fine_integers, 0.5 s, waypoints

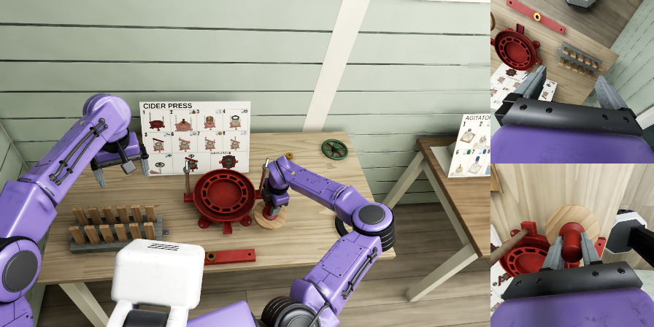R 488 -443 153, 0 -1 -100, -100 0 0, 33. L 529 -7 461, 0 0 -100, 0 100 0, 94. Base. Camera -51 -28 1198, 56 -30 -78, -36 -93 9
48816,-44341,15280,22149,-22210,51,3348,52929,-658,46105,2,-31409,-23,9400,0,0,0

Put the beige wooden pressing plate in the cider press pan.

60821,-34666,20036,22191,-22221,74,2311,52861,-584,46134,5,-31413,3,9400,-3,0,-1
